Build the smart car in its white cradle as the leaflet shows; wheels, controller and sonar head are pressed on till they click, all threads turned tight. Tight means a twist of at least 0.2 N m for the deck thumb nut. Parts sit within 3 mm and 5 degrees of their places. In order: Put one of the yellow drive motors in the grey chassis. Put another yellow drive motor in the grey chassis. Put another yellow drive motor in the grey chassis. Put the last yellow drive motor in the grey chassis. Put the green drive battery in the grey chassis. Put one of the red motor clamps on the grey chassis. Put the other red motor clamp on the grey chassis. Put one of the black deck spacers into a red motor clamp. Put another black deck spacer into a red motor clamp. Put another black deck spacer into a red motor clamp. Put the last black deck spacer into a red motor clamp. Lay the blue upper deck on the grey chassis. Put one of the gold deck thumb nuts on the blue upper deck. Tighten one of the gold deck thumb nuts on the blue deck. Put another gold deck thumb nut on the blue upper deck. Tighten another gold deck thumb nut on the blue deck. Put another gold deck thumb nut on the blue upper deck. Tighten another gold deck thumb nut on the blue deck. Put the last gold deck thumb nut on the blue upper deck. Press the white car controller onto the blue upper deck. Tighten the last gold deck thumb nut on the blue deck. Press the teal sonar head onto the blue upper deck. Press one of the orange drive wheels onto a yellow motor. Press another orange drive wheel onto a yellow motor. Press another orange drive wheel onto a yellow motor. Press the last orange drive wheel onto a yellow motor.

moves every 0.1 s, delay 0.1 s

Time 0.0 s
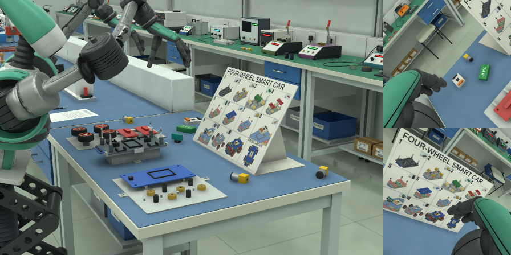C516 R479563677500600500599500517096t515488623i521606624m504606625r487607622l472604602e442544592 L437565770499600500401499484096t515512623i521394624m504394625r487393622l472396602e351574780

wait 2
Li501500500r500511501l500502501
Li502500500m501500500r500542494l502524507
Li502500500m502500500r502563467l506554496
Lr503549448l507560468
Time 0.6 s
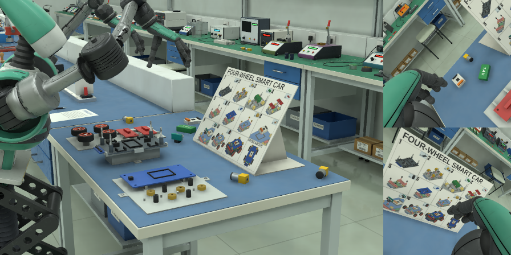C516 R479563677500600500599500517096t515488623i521606624m504606625r487607622l472604602e442544592 L437565770499600500401500484096t515512623i522395624m504394625r487412622l472404606e351574780

Lr502521458l504536455
Ll501510466
Ll500499487
Lr500500498l501500497
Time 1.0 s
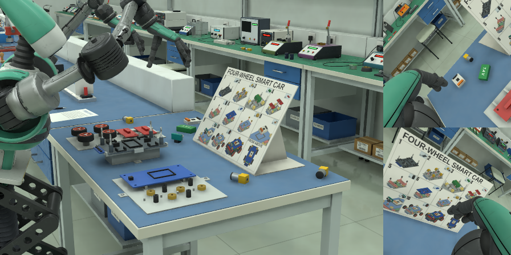C516 R479562677500600500599500517096t515488623i521606624m504606625r487607622l472604602e442544592 L437565770499600500401500484096t515512623i523394624m506394625r490461570l478462564e351574780

Lr500500498l501500498
Ri501500500r500489501l500498501 Lr500500498
Ri502500500m501500500r500458494l502476507 Lr500500498
Rm502500500r502437467l506446496 Ll500500499
Rm502500500r503451448l507440468 Lr500499499
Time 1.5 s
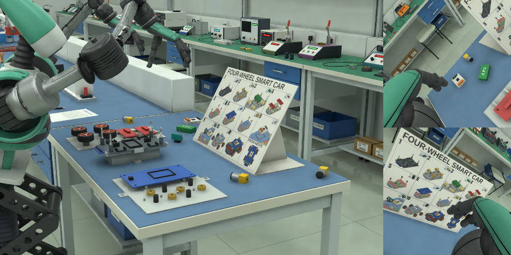C516 R479563677500600500599500517096t515488623i522605624m504606625r487588622l472596606e442544592 L437565770499600500401499484096t515512623i523394624m506394625r490461568l479462561e351574780

Ri501500500l505464455 Lr500499499l500499499
Rl501490466
Rl500501485
Rr500500498l500501496
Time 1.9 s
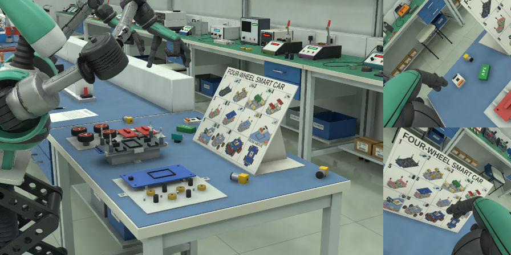C516 R479562677500600500599500517096t515488623i524605624m506606625r490539571l479538566e442544592 L437565770499600500401500484096t515512623i523394624m506394625r490460567l479461560e351574780

Rr500501496l500501497
R498501502502500501500r500501496
R496503506505499504500r500500498
R492506511509499506500r500500499e502505495
